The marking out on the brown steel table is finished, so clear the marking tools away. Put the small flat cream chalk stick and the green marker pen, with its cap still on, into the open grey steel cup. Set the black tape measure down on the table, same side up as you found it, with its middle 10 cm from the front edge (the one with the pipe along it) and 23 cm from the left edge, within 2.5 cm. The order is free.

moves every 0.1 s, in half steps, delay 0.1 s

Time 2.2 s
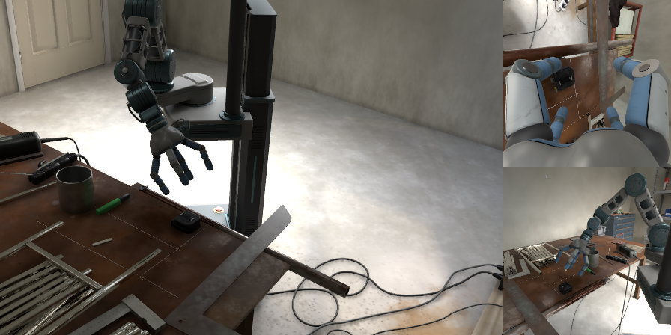C531 R464723587554576464502456410120t500431658i570500657m500570658r430500658e424623662

R491524482497492503500t500511500i483500500m500483500r517500500
R497510493t500502500i498500500m500498500r502500500
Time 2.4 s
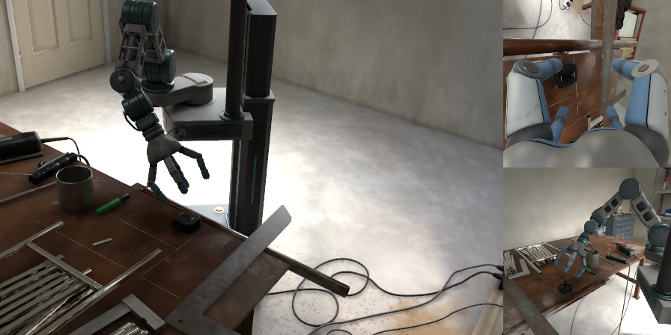C531 R463727584554577466507455411115t500433658i567500658m500567658r433500658e422627656

Rt500498500i502500500m500502500r498500500
Ri507500500
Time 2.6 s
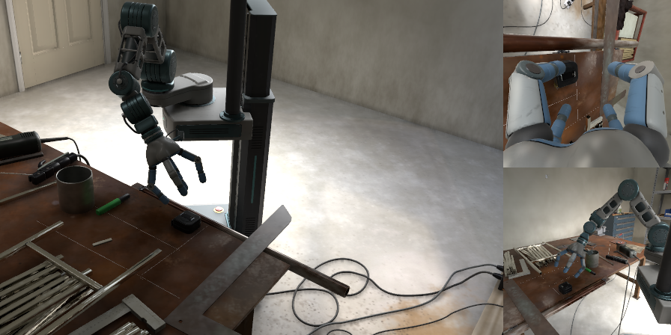C531 R463728584554577466508455411105t500437658i561500658m500561658r439500658e422628655

hold
R502502499
R511514494
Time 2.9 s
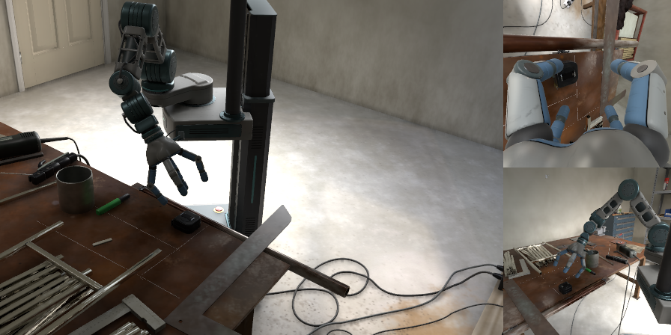C531 R463728584554577465508455411113t500433658i566500658m500566658r434500658e422628655

R520530486
R528544479499502498500
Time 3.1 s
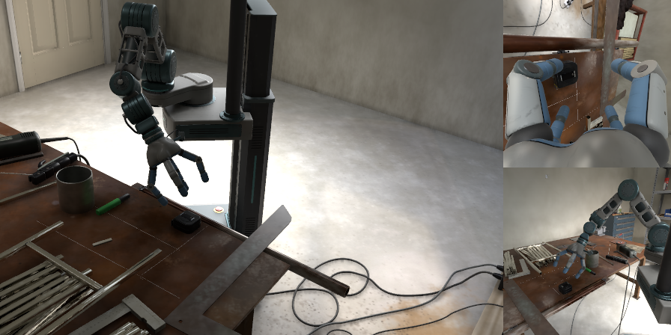C531 R464729584554577465507454411113t500433658i566500658m500566658r434500658e423629654

R530550478t500501500i499500500m500498500r502500500
R525546482497502499500t500505500i493500500m500493500r507500500
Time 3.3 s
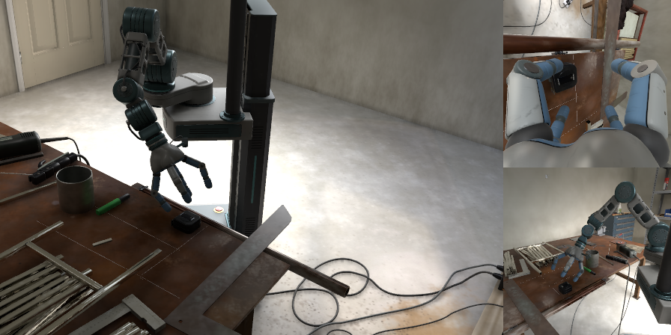C531 R467733581555576465507454411114t500433658i566500658m500566658r434500658e424632650

R519538489t500504500i497500500m500497500r503500500
R512532493t500510499i486500499m500486499r514500499
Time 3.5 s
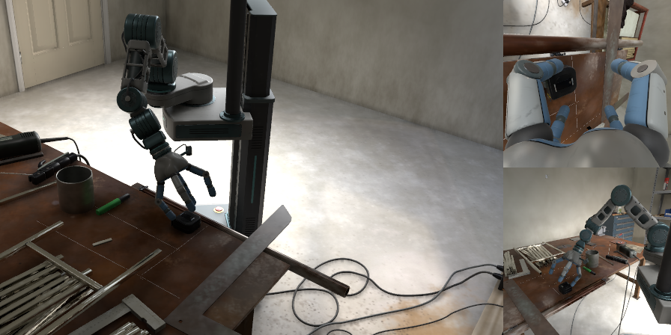C531 R470739579555576464506454411110t500435658i565500658m500564658r436500658e426635646

R509530495t500503500i497500500m500498500r502500500
R506528498t500509500i487500499m500487499r513500499
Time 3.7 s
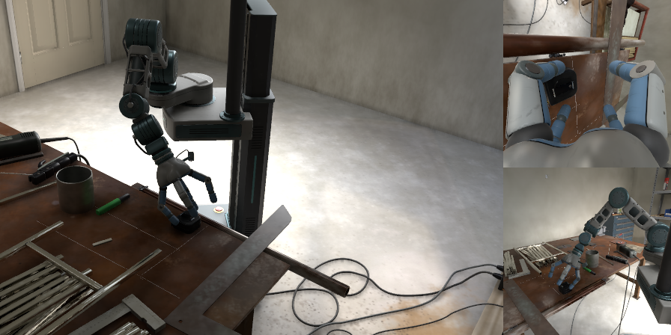C531 R471742578555576464506453412102t500439657i561500658m500560658r440500658e427638644

R501524497t500501500i499500500m500499500r501500500
R500516500t500512498i483500497m500483497r518500497
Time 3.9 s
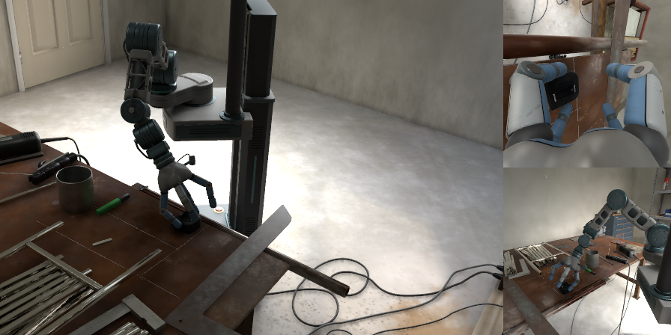C531 R472745578555576464506454412095t500442657i556500657m500556657r444500657e427640642

R500510500t500521496i470500492m500470492r532500492
Rt500525494i466500489m500466489r538500489
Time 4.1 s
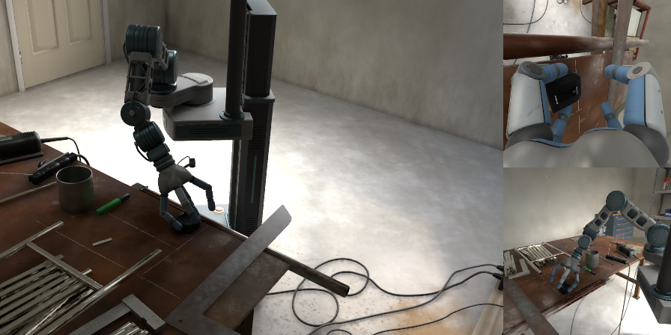C531 R472747578555576464506453412088t500444657i551500657m500551657r446500657e427641641

Rt500518497i485500496m500485496r529500493
Rt500519497r530500493
